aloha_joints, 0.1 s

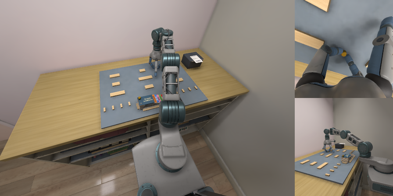R joints 15 2 55 35 -41 90 -46, 717 -145 987, 0 0 -100, 34 94 0, 14, tips 0 -17 157, 122 0 140, 0 16 158, -121 0 141. Torso joints 580. Base. Head -17 53. Camera 11 142 1544, 57 -17 -80, -29 -96 0
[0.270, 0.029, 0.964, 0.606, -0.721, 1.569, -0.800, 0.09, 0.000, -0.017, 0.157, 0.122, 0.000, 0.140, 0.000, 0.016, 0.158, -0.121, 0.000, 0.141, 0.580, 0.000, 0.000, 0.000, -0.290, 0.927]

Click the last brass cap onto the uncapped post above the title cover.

[0.252, 0.033, 0.909, 0.660, -0.557, 1.568, -0.949, 0.00, 0.000, -0.015, 0.156, 0.121, 0.000, 0.141, 0.000, 0.013, 0.156, -0.120, 0.000, 0.142, 0.580, 0.000, 0.000, 0.000, -0.290, 0.927]
